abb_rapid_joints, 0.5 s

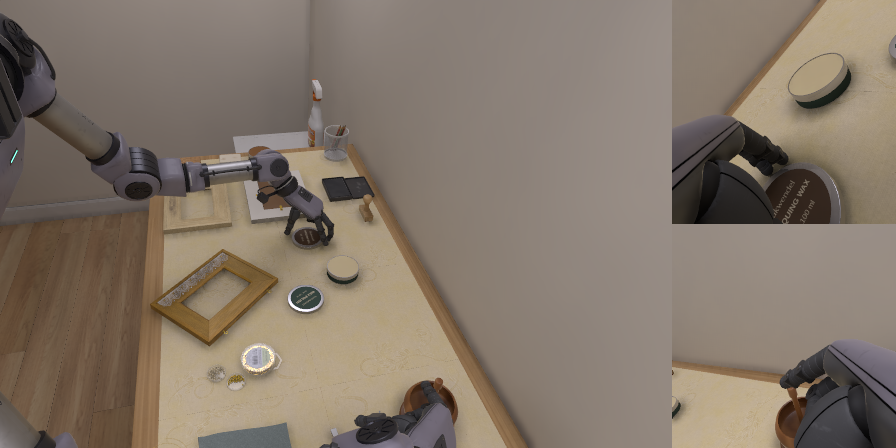R joints 21 27 85 76 -73 5, 570 -271 946, -13 76 -64, 98 17 0, 70, tips 15 -12 123, 26 103 125, 5 43 74, -11 40 66, -27 38 59. L joints 21 16 66 41 -59 -45, 571 352 763, 2 -1 -100, -86 50 -2, 96, tips 15 10 124, 26 -103 125, 5 -104 125, -11 -40 66, -27 -38 59. Torso joints 577. Base. Camera 351 -598 1585, 23 75 -62, 96 -26 5
T_ROB_R: MoveAbsJ [21.2,26.8,84.5,75.7,-73.0,5.0], vmax, fine, tool0;
T_ROB_R: g_MoveTo 70.5;
T_ROB_R: Set_thumb [15.0,-12.3,122.9];
T_ROB_R: Set_index [25.7,103.0,125.2];
T_ROB_R: Set_middle [5.0,43.4,73.9];
T_ROB_R: Set_ring [-11.3,40.3,66.0];
T_ROB_R: Set_little [-27.0,37.6,59.3];
T_ROB_L: MoveAbsJ [21.1,16.5,66.1,41.0,-58.5,-44.6], vmax, fine, tool0;
T_ROB_L: g_MoveTo 96.0;
T_ROB_L: Set_thumb [15.2,10.4,123.6];
T_ROB_L: Set_index [25.6,-102.5,125.4];
T_ROB_L: Set_middle [5.0,-103.6,125.4];
T_ROB_L: Set_ring [-11.3,-40.4,66.2];
T_ROB_L: Set_little [-27.0,-37.6,59.5];
Set_torso [577.3];
Set_base [0.0,0.0,0.0];

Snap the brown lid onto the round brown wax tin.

T_ROB_R: MoveAbsJ [21.2,26.8,84.6,75.8,-73.0,5.0], vmax, fine, tool0;
T_ROB_R: g_MoveTo 70.4;
T_ROB_R: Set_thumb [15.0,-12.6,123.4];
T_ROB_R: Set_index [26.0,105.0,125.1];
T_ROB_R: Set_middle [5.0,43.9,73.7];
T_ROB_R: Set_ring [-11.4,40.5,65.6];
T_ROB_R: Set_little [-27.3,37.5,59.4];
T_ROB_L: MoveAbsJ [21.1,16.4,65.9,40.7,-58.7,-44.5], vmax, fine, tool0;
T_ROB_L: g_MoveTo 80.5;
T_ROB_L: Set_thumb [15.2,-1.3,124.3];
T_ROB_L: Set_index [24.5,-94.8,125.1];
T_ROB_L: Set_middle [5.0,-94.2,125.1];
T_ROB_L: Set_ring [-11.4,-40.4,66.3];
T_ROB_L: Set_little [-27.2,-37.9,59.2];
Set_base [0.0,0.2,0.0];
